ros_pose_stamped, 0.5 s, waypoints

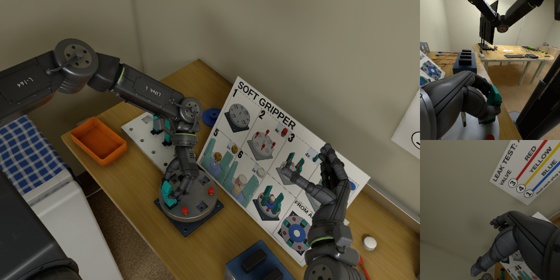R 515 -231 443, 17 97 17, 98 -15 -15, 81, tips 13 -10 103, 18 89 104, 3 90 105, -11 90 102, -24 88 86. L 413 45 137, -73 3 -68, 5 100 -1, 21, tips 13 -21 105, 20 -55 105, 6 -55 106, -8 -36 47, -18 -35 43. Base. Camera 118 -403 998, 43 45 -78, 72 -69 0
right_pose: {position: {x: 0.5148, y: -0.2310, z: 0.4430}, orientation: {x: -0.522, y: -0.374, z: -0.550, w: 0.534}}
right_gripper: {position: 0.0806}
right_thumb: {thumb_x: 0.0125, thumb_y: -0.0104, thumb_z: 0.1033}
right_index: {index_x: 0.0178, index_y: 0.0890, index_z: 0.1043}
right_middle: {middle_x: 0.0033, middle_y: 0.0896, middle_z: 0.1053}
right_ring: {ring_x: -0.0106, ring_y: 0.0899, ring_z: 0.1022}
right_little: {little_x: -0.0236, little_y: 0.0878, little_z: 0.0858}
left_pose: {position: {x: 0.4129, y: 0.0447, z: 0.1368}, orientation: {x: -0.024, y: -0.916, z: -0.005, w: 0.400}}
left_gripper: {position: 0.0213}
left_thumb: {thumb_x: 0.0130, thumb_y: -0.0211, thumb_z: 0.1047}
left_index: {index_x: 0.0204, index_y: -0.0549, index_z: 0.1052}
left_middle: {middle_x: 0.0058, middle_y: -0.0550, middle_z: 0.1056}
left_ring: {ring_x: -0.0084, ring_y: -0.0361, ring_z: 0.0472}
left_little: {little_x: -0.0183, little_y: -0.0350, little_z: 0.0426}
base: {forward: 0.0000, left: 0.0000, turn_left: 0.000}

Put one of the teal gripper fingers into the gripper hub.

right_pose: {position: {x: 0.5148, y: -0.2309, z: 0.4432}, orientation: {x: -0.522, y: -0.374, z: -0.550, w: 0.534}}
left_pose: {position: {x: 0.4135, y: 0.0480, z: 0.1807}, orientation: {x: -0.001, y: -0.917, z: 0.005, w: 0.400}}
left_gripper: {position: 0.0381}
left_thumb: {thumb_x: 0.0129, thumb_y: -0.0142, thumb_z: 0.1047}
left_index: {index_x: 0.0204, index_y: -0.0643, index_z: 0.1052}
left_middle: {middle_x: 0.0058, middle_y: -0.0645, middle_z: 0.1057}
left_ring: {ring_x: -0.0084, ring_y: -0.0350, ring_z: 0.0508}
left_little: {little_x: -0.0183, little_y: -0.0340, little_z: 0.0452}
